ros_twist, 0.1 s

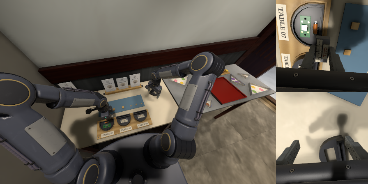R 478 -279 64, -1 0 -100, 90 43 -1, 96. L 363 118 75, 1 0 -100, 100 2 1, 27. Base. Camera 45 -20 727, 58 -16 -80, -26 -97 0

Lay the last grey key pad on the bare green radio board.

right_twist: {linear: {x: 0.147, y: -0.144, z: -0.010}, angular: {x: 0.00, y: 0.02, z: 0.41}}
right_gripper: {position: 0.096}
left_twist: {linear: {x: -0.134, y: 0.095, z: -0.061}, angular: {x: 0.00, y: 0.00, z: 0.00}}
left_gripper: {position: 0.022}
cmd_vel: {linear: {x: 0.000, y: 0.000}, angular: {z: 0.00}}
